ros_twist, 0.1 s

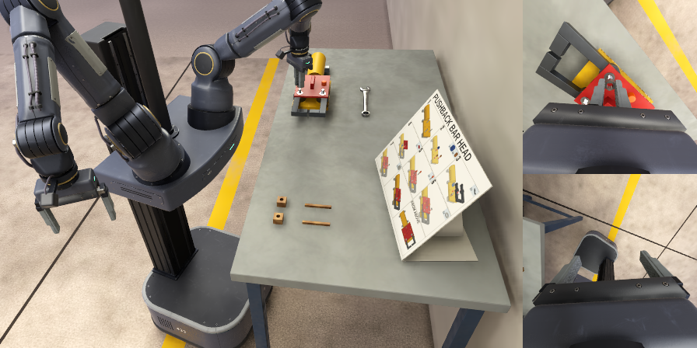R 98 -450 1074, 0 0 -100, -76 -65 0, 110. L 232 514 934, 0 0 -100, -81 59 0, 18. Base. Camera 750 -823 1712, -36 67 -65, 90 42 -7

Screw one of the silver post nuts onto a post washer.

right_twist: {linear: {x: 0.000, y: 0.000, z: 0.000}, angular: {x: 0.00, y: 0.00, z: 0.00}}
right_gripper: {position: 0.110}
left_twist: {linear: {x: 0.003, y: 0.001, z: -0.022}, angular: {x: 0.00, y: 0.00, z: 0.00}}
left_gripper: {position: 0.000}
cmd_vel: {linear: {x: 0.000, y: 0.000}, angular: {z: 0.00}}
